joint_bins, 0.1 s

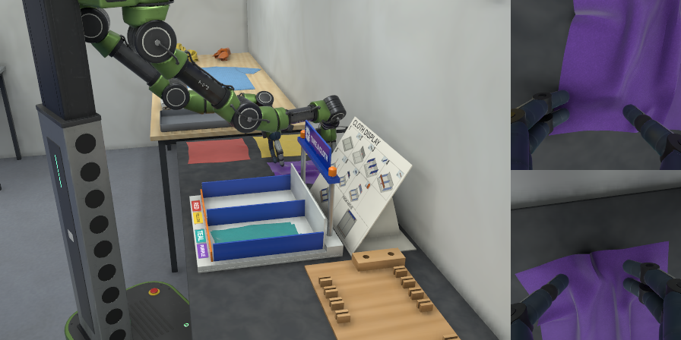R joints 14 40 51 38 -79 101, 723 -317 41, 4 -4 -100, -50 -87 1, 63, tips 0 -41 146, 12 39 146, -12 39 147. L joints -27 39 47 53 -81 79, 602 -171 27, 6 -26 -96, -46 -86 21, 61, tips 0 40 145, 12 -39 146, -12 -38 146. Torso joints 638. Base. Camera -575 -1546 795, 56 72 -41, 79 -62 -2

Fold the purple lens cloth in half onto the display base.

128 128 128 128 128 128 126 128 128 128 128 128 128 128 128 128 128 126 131 128 127 129 129 128 128 128 128 128 128 128 128 128 128 128 128 128
